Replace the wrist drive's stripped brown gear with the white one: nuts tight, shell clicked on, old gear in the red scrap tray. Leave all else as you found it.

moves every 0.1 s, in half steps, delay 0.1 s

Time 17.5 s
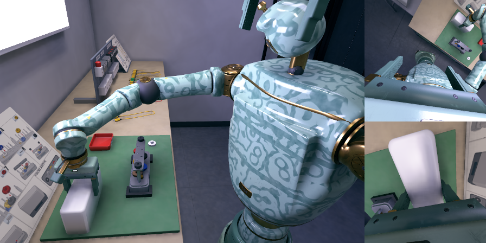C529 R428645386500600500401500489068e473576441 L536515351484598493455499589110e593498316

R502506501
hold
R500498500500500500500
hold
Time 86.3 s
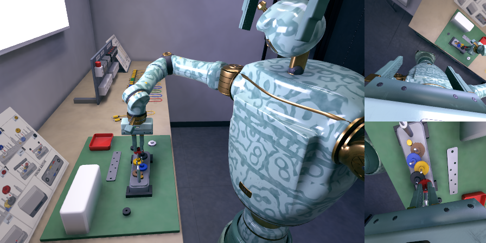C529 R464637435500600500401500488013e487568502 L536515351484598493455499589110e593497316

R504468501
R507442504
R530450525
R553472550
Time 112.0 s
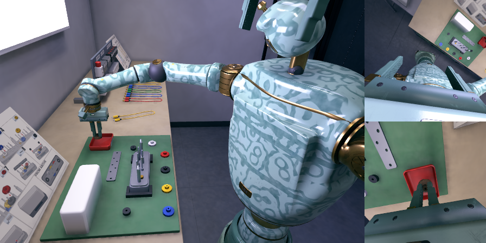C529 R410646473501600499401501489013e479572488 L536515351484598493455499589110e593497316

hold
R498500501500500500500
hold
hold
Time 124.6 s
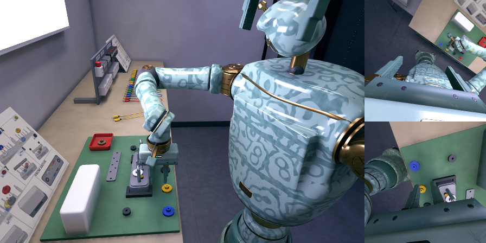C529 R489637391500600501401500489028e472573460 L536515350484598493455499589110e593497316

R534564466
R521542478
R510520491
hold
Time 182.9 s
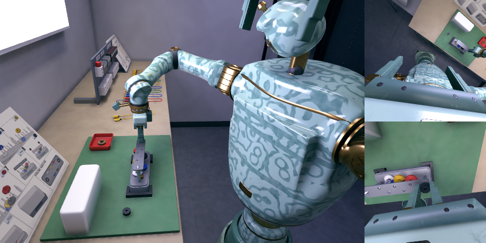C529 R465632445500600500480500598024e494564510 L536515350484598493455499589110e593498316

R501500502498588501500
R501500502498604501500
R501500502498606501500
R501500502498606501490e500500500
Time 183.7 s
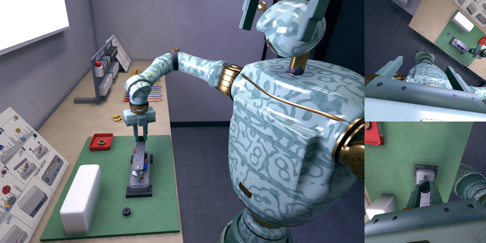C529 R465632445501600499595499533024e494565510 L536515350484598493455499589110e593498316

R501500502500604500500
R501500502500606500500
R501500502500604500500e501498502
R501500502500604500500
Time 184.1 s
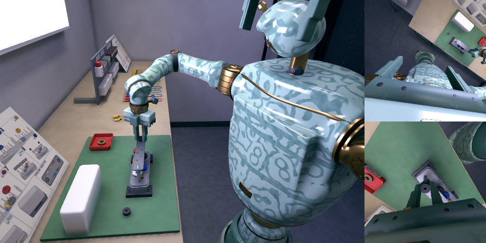C529 R465632445501600500589499455024e494567511 L536515350484598493455499589110e593498316

R501500502498606501500
R502500501498606501500
R502500501500604500500
R501500502500604500500
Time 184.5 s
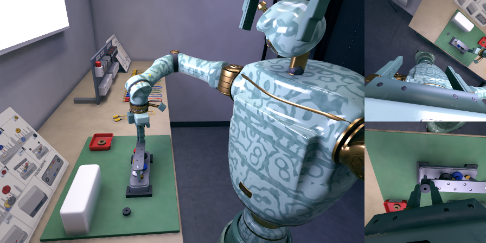C529 R465632445500600500529500404023e494567511 L536515350484598493455499589110e593498316

R501500502498604501500
R501500502498604501500e500498500
R502500501498606499500
R502500501498604499500
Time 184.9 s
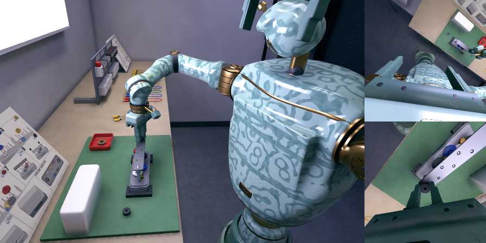C529 R465632445500600500451500413023e494568511 L536515350484598493455499589110e593498316

R502500501500604500500
R502500501500604500500
R502500501500606500500
R502500501498606501500
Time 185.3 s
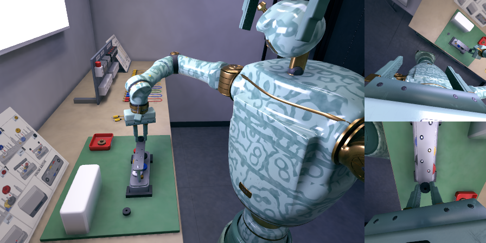C529 R465632445500600500403500475023e494569511 L536515350484598493455499589110e593498316

R502500501498596501512
R501500502500558500500
hold
R500498500500502500500
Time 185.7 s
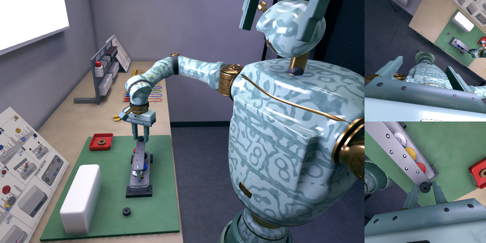C529 R465632445500600500405500531035e495570511 L536515351484598493455499589110e593498316

R502498499500492500500
R502498499500456500500e500490500
R500500500500418500500
R500500500500400500500
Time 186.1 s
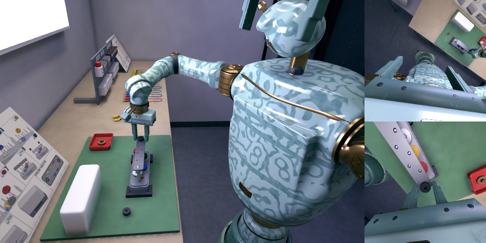C529 R465632445500600500400500509035e495569511 L536515351484598493455499589110e593498316

R502500499500398500500
R500498500500398500500
R500498500502398501500
R500498500502400501500
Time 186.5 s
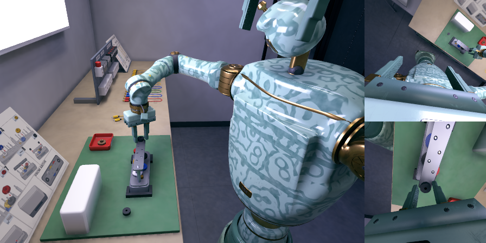C529 R465632445501600500423500436035e495569511 L536515351484598493455499589110e593497316

R502500499500398500500
R502500499500398500500
R501498502500400500500e500490500
R500498500500398500500
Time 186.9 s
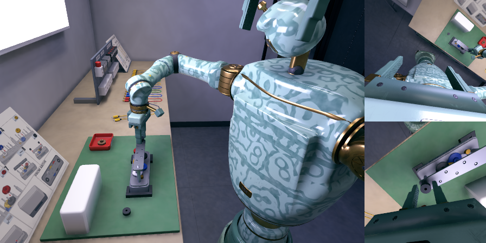C529 R465632445501600500492500400035e494569511 L536515351484598493455499589110e593497316

R500498500501398502500
R500500500502398501500
R500500500502398499500
R500500500500398500500
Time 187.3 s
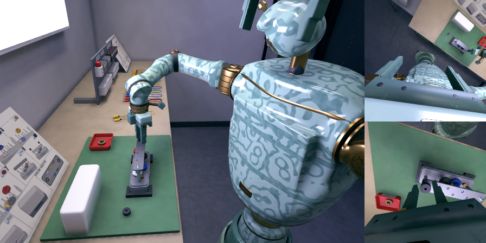C529 R465632445500600500565500424035e494567511 L536515351484598493455499589110e593497316

R502498499500400500500
R502498501500398500500
R500500500500398500500e501492502
R500500500502398499500
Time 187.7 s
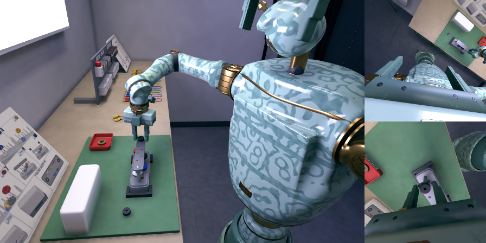C529 R465632445501600499600499492035e494567511 L536515351484598493455499589110e593497316

R500498500502400499500
R500498500500400500500
R502498499500398500500
R502500501501398502500
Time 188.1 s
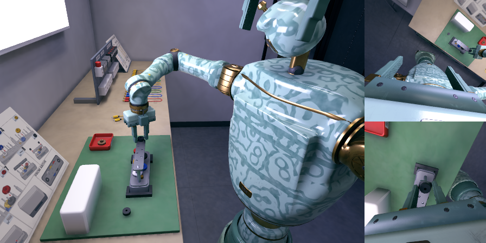C529 R465632445501600500576500564035e494566511 L536515351484598493455499589110e593497316

R500500500501406502500e497490497
R500500500502440499500
hold
hold
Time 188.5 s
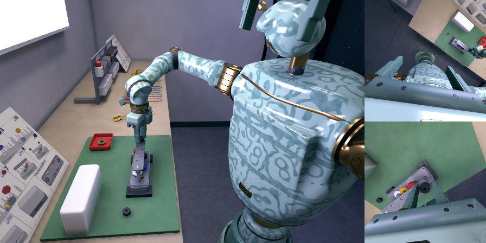C529 R465632445500600500531500595035e494564510 L536515350484598493455499589110e593498316

R502498501500502500476
hold
R500498500500500500500
hold
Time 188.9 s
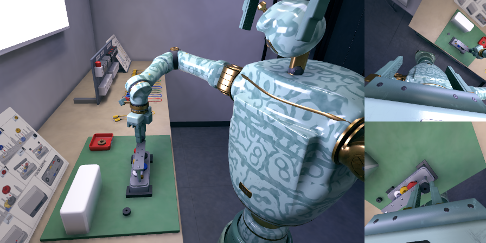C529 R465632445500600500531500595023e494564510 L536515350484598493455499589110e593498316

R502500501500508500500
R502500501500544500500
R502500501498582501500
R502500501498598501500
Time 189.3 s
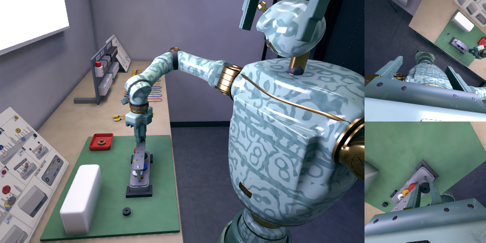C529 R465632445501600500552500585023e494564510 L536515350484598493455499589110e593498316

R502500501498602501500
R502500501498604501500
R500500500498604501500
R500500500498602501500
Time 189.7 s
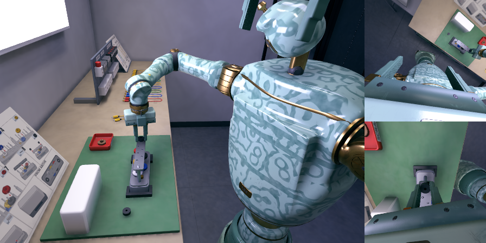C529 R465632445501600500597499524023e494566511 L536515350484598493455499589110e593498316

R502500499498602501500e500496500
R502500501499600502500
R501500502500600500500
R501500502500602500500
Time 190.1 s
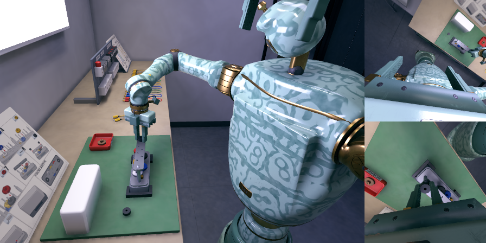C529 R465632445500600500586499449023e494566511 L536515350484598493455499589110e593498316

R500500500500602500500
R500500500500602500500
R501500502498602501500
R501500502498600501500
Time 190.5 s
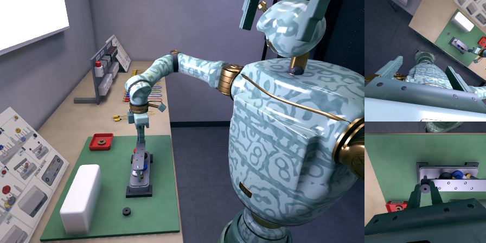C529 R465632445501600500524500403023e494567511 L536515351484598493455499589110e593498316

R501500502498600501500
R501500502498600501500
R501500502498602501500e500496500
R501500502498602501500
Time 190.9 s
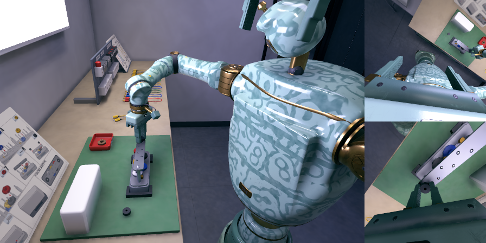C529 R465632445501600500449500414023e494569511 L536515350484598493455499589110e593498316

R501500502498602501500
R501500502498600501500
R501500504498598501500
R501500504498584501500
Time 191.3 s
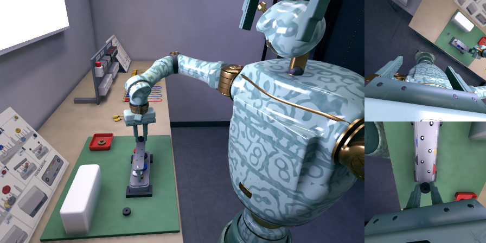C529 R465632445501600500404501473023e494569511 L536515350484598493455499589110e593498316

R501500504500562500500
R501500504500536500500
hold
hold
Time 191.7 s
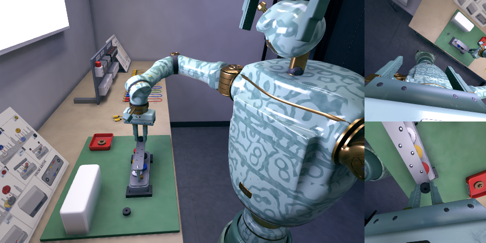C529 R465632445500600499400501509023e494570511 L536515350484598493455499589110e593498316

R501500502500500500500
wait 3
R501500502500500500515
hold
hold
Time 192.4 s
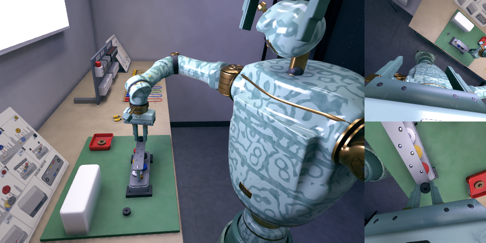C529 R465632445501600499400501509037e494570511 L536515350484598493455499589110e593498316

hold
hold
R502498499
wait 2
R500498500
R500488500500504500500
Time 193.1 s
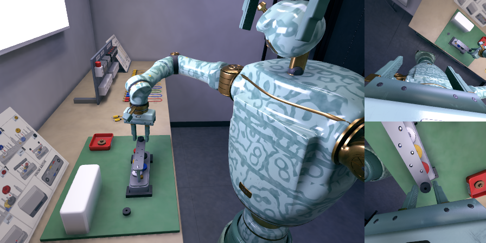C529 R465632445501600499400501509038e494570511 L536515351484598493455499589110e593498316

R502476499
R502472477500480500500
R500472446502450499500
R499484419502430499500
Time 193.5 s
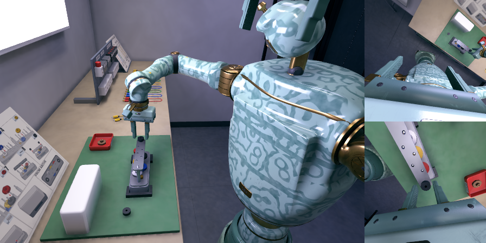C529 R465628443500600499400500504038e493569510 L536515351484598493455499589110e593498316

R499496403500418500500
R499500399500412500500
R498500401499410502500e454482413 L502500501
R498500401499410502500e459484412
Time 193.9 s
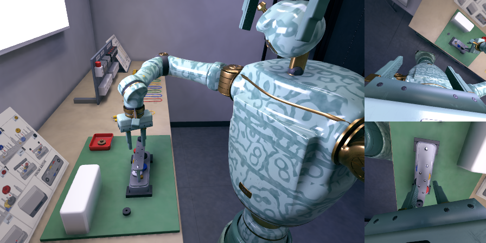C529 R465626423501600501415501447038e481567493 L536515350484598493455499589110e593498316

R499502399498412501500e464488406
R500510401500410500500
R499516403498406501500
R499540419498404501500
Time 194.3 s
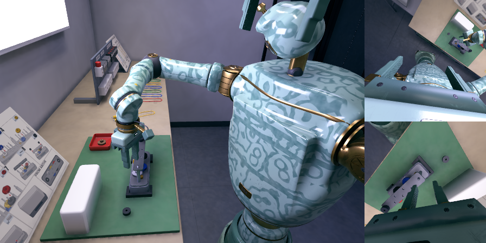C529 R464627401501600501469501405038e473564472 L536515351484598493455499589110e593498316

R499564436499404502500
R498580449498408501500
R499584459498414501500
R500574471499430502500
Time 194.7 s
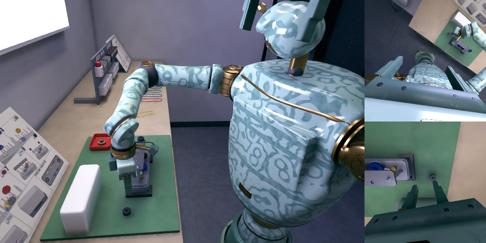C529 R464640386501600501541500409038e471568456 L536515351484598493455499589110e593498316

R499554480499448502500
R499530490498470501500
R499510498
R500502500
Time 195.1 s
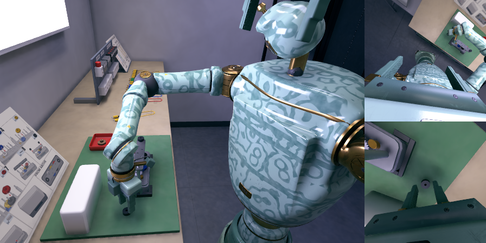C529 R464652381501600500574500433038e471574449 L536515350484598493455499589110e593498316

hold
hold
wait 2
R501516498500494500500
R503532495500490500500
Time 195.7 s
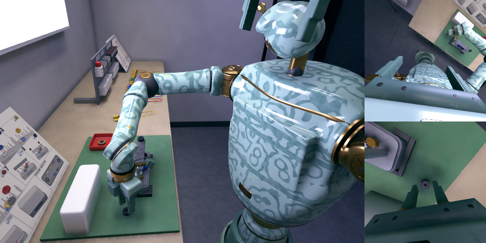C529 R464653381500600500574500433038e471574449 L536515351484598493455499589110e593498316

R503526497500492500500
R502512499500498500478
R500504500
hold
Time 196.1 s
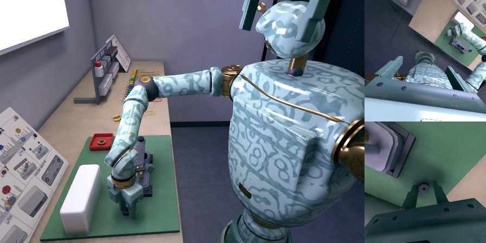C529 R464658380501600500578500437033e472577447 L536515350484598493455499589110e593498316

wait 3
R500500500500500500490
hold
hold
R502496499
R501488502500496500500
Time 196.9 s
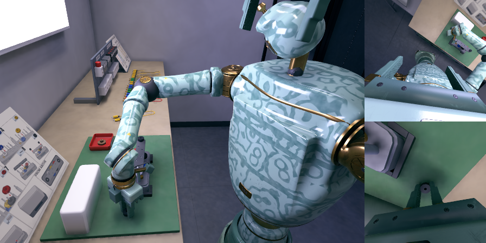C529 R464658380501600500578499437023e472577447 L536515351484598493455499589110e593498316

R502466506500478500500
R503446512500456500500
R503438518501426502500
R502438524501402502500
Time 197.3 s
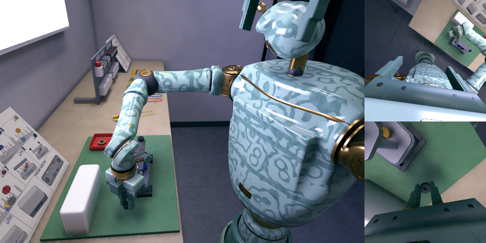C529 R464649382500600500591500459023e471572449 L536515351484598493455499589110e593498316

R503440526502392499500
R503440528502390499500
R503442528502390499500
R503446528502390499500
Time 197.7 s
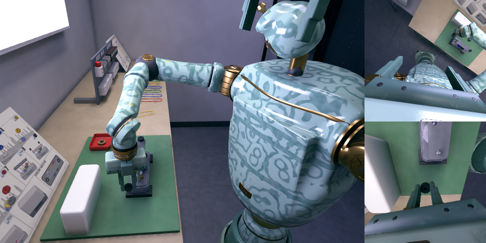C529 R465636388500600499592500539023e471561456 L536515351484598493455499589110e593498316

R504454530502392499500
R504462536502396499500
R503474549502394501500
R504486555502396501500
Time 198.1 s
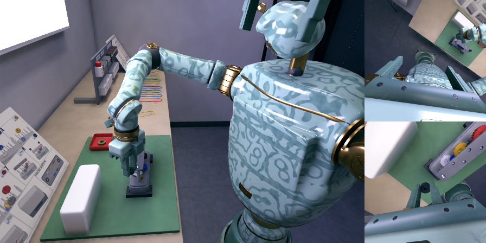C529 R465627395500600500534500594023e473552463 L536515350484598493455499589110e593498316

R504502546502418499500
R503514532502444499500
R500514516502472499500
R501504504500492500500
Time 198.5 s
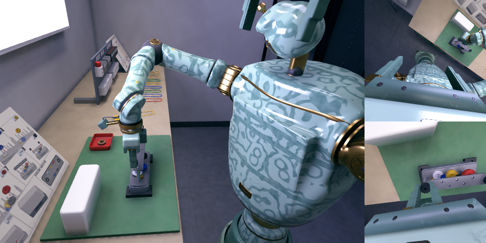C529 R466628404500600500480500598023e475550472 L536515351484598493455499589110e593498316

hold
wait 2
R500500500
hold
hold
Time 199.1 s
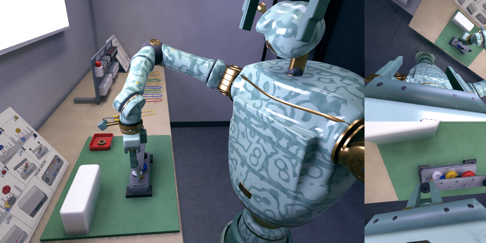C529 R466628404500600500478500598023e475550472 L536515351484598493455499589110e593498316

hold
R505500503
R508500506
R510500506
R510500506
R510502506
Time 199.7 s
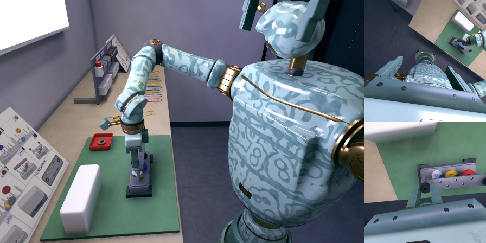C529 R467628405500600500478500598023e476551473 L536515351484598493455499589110e593498316

R507506504
R502510501
R500510500
R500508500
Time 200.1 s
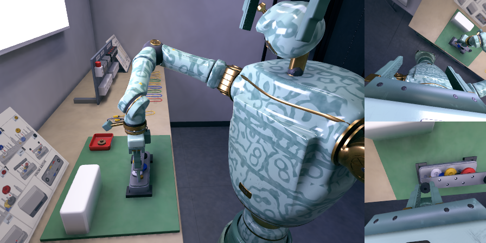C529 R469630406500600500478500598023e475551474 L536515351484598493455499589110e593498316

hold
hold
R500500500500506500500
R500500500498544501500
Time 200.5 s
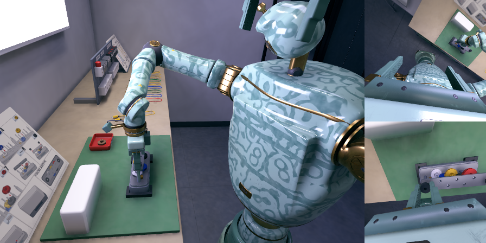C529 R469631406500600500479500598023e475552474 L536515351484598493455499589110e593498316

R500500500498584501500
R500500500498602501500
R500500500498604501500
R499500498498604501500e500508506
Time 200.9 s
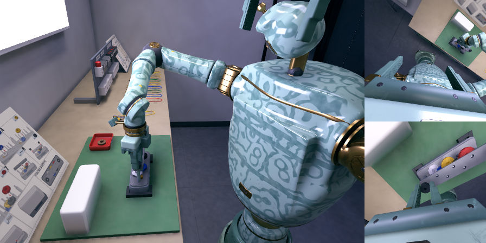C529 R469631406500600500532499595023e475554474 L536515351484598493455499589110e593498316

R499500498498602501500
R499500498496604501500
R499500498496604501500
R499500498498604501500
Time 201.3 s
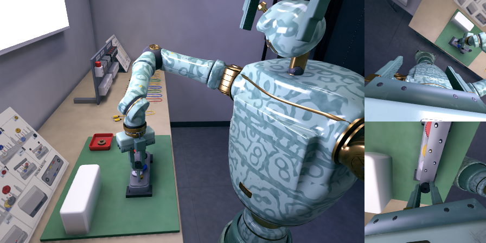C529 R469631406501600500590499543023e475556475 L536515351484598493455499589110e593498316

R497500497498604501500
R497500497498604501500
R497500497498604501500e499510502
R497500497499604502500
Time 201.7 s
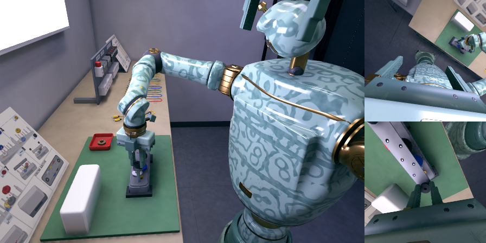C529 R469631406501600501594499465023e474560476 L536515351484598493455499589110e593498316

R498500499499604502500
R498500499496602501500
R496500499498604501500
R496500499498606501500
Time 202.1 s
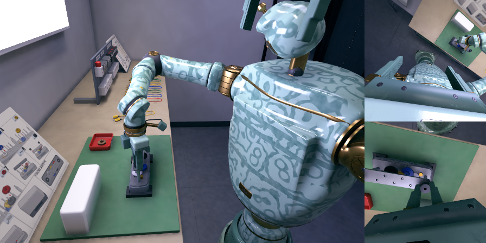C529 R469631406501600500541500409023e474563477 L536515351484598493455499589110e593498316

R496500499499604502500
R496500501499604502500
R496500501497604503500e502514508
R496500501496604501500
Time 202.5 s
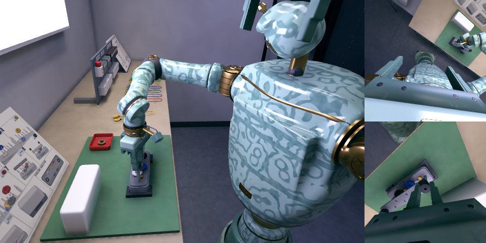C529 R469631406501600501462501408023e474567477 L536515350484598493455499589110e593498316

R497500503498604501500
R497500503498604501500
R497500503500596500512
R497500503500560500500
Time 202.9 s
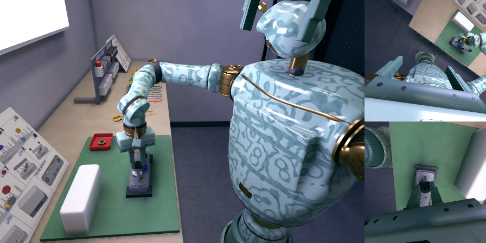C529 R469631405501600500407501463023e474571478 L536515350484598493455499589110e593498316

hold
hold
R502500499
R502500501
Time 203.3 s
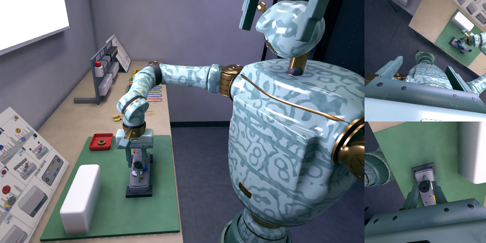C529 R468631406501600500401501489035e474572478 L536515351484598493455499589110e593498316

R502500501500492500500
R502500501501456502500
R502498499501416502500
R502498499500398500500
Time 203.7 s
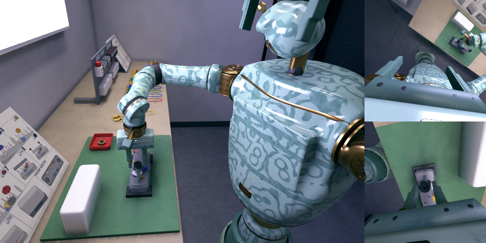C529 R469631406500600500403500474035e474572478 L536515351484598493455499589110e593498316

R502498499500396500500e499474498
R500498500501396502500
R500498500501394502500
R502500499501396502500
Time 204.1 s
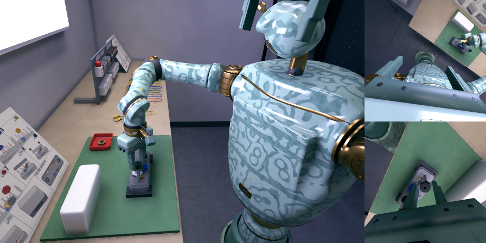C529 R469631406500600500451500413035e474567477 L536515351484598493455499589110e593498316

R502500499502396499500
R500498500502396499500
R500498500501396502500
R500500500501396502500
